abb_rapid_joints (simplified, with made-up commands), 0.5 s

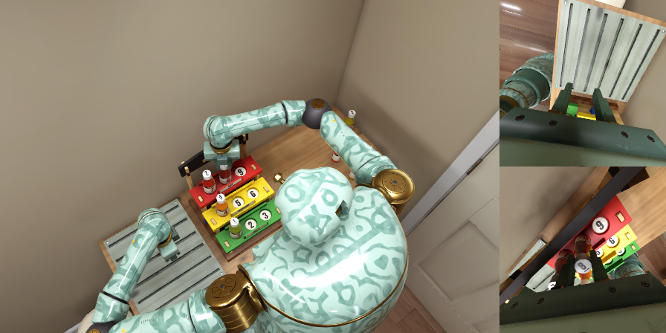R joints 92 8 -89 80 122 -109 137, 484 8 1020, 0 0 -100, -50 -86 0, 27. L joints 57 70 -58 132 116 -115 5, 342 300 985, -1 -1 -100, 100 0 -1, 39. Torso joints 368. Base. Camera -114 298 2168, 41 -27 -87, -56 -83 -1
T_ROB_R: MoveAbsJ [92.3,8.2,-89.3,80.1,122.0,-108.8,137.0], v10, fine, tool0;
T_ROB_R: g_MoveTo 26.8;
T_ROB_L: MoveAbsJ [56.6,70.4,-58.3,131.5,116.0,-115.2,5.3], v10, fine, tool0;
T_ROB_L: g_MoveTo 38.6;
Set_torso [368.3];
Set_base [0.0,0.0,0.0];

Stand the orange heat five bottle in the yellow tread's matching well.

T_ROB_R: MoveAbsJ [94.4,8.3,-89.1,80.4,124.5,-110.0,137.8], v40, fine, tool0;
T_ROB_R: g_MoveTo 39.8;
T_ROB_L: MoveAbsJ [56.6,70.4,-58.3,131.6,116.0,-115.1,5.3], v10, fine, tool0;
Set_base [-0.1,-0.1,0.0];
